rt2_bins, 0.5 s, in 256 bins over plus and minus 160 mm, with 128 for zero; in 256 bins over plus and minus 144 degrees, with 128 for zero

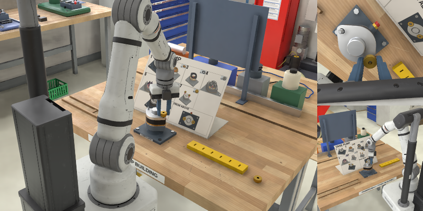R 443 164 969, 0 0 -100, 85 -52 0, 27. Base. Camera -474 -720 1675, 63 62 -47, 72 -70 3

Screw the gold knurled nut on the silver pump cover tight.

0 128 128 129 128 128 170 158 128 128 128
